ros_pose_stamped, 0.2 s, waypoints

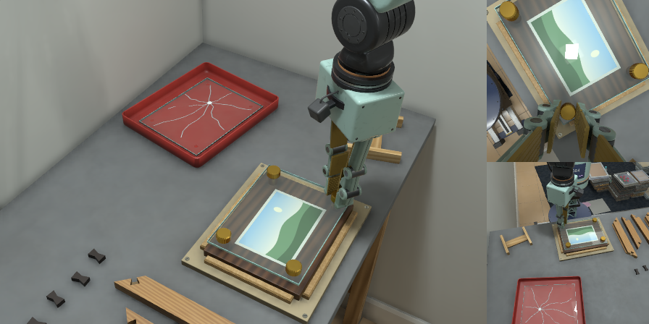R 654 -221 77, 0 0 -100, 79 -61 0, 24. Camera 456 507 808, 35 -65 -68, -87 -49 2
pose: {position: {x: 0.6542, y: -0.2211, z: 0.0766}, orientation: {x: -0.898, y: -0.439, z: -0.001, w: 0.001}}
gripper: {position: 0.0241}

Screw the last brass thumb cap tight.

pose: {position: {x: 0.6541, y: -0.2210, z: 0.0768}, orientation: {x: -0.962, y: -0.272, z: 0.001, w: 0.001}}
gripper: {position: 0.0000}
